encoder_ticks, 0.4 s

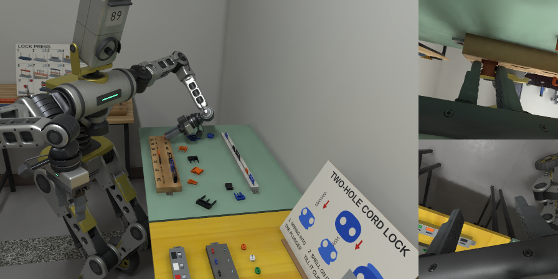R joints 138 77 -125 104 -78 99 -56, 381 -410 222, 0 0 -100, -98 17 0, 70. L joints 59 98 -101 112 -53 90 -137, 114 342 42, -63 -60 -50, 69 -73 1, 21. Torso joints 332. Base. Camera 995 -867 790, -43 78 -45, 86 51 7
3616,2924,627,3227,1161,3179,1416,70,2720,3158,904,3324,1440,3066,487,21,332,0,0,2048

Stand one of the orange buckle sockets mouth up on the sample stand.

3616,2924,627,3227,1161,3179,1415,70,2726,3164,914,3323,1440,3078,492,36,332,0,0,2048
